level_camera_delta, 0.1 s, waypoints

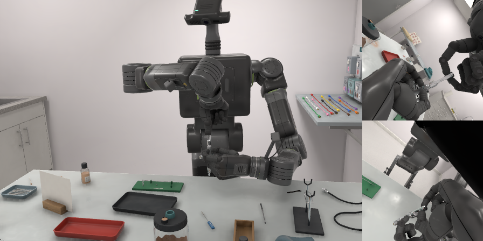R 73 279 939, 3 100 7, 22 -7 97, 1, tips 18 35 106, 18 56 108, 7 45 63, -10 42 56, -22 42 51. L 61 329 942, -69 -18 70, 71 0 70, 0, tips 18 -35 106, 19 -55 108, 7 -45 63, -10 -43 56, -22 -42 51. Base. Camera 502, -1 24 97, 100 4 0

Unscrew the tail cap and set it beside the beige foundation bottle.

R500500500500481500500t501505497i501494497m500500500r500499501l500500500 L499500500499500498500t502480489i505521482m500501500r500501501l501500500 B500500500
